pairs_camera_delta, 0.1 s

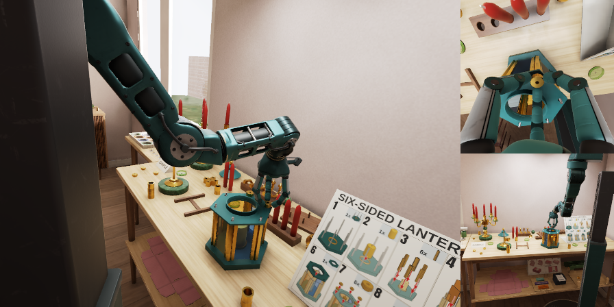R 117 144 738, -8 95 32, -6 31 -95, 24, tips 0 -21 152, 18 10 153, -18 10 153. Base. Camera 544, 9 -94 -33

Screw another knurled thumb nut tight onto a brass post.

position x=+0 y=-2 z=-1 rotation rx=+2.6 ry=-27.0 rz=-8.8 grip=+9 thumb thumb_x=+0 thumb_y=-4 thumb_z=+0 index index_x=+4 index_y=+2 index_z=+0 middle middle_x=-5 middle_y=+3 middle_z=-1 | base forward=+0 left=+0 turn_left=+0.0
